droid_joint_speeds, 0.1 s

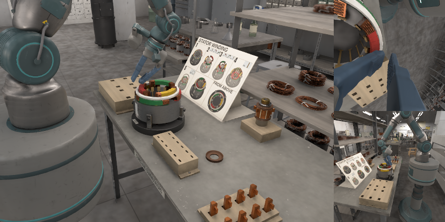R joints 4 32 115 24 58 -65, 428 56 196, -35 37 -86, -59 63 51, 13. Torso joints 256. Base. Camera -212 -700 567, 65 60 -46, 68 -74 0

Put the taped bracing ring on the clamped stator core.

[-0.01, -0.18, -0.04, -0.05, 0.20, 0.10, 0.86, 0.000, 0.000, 0.000, 0.00]
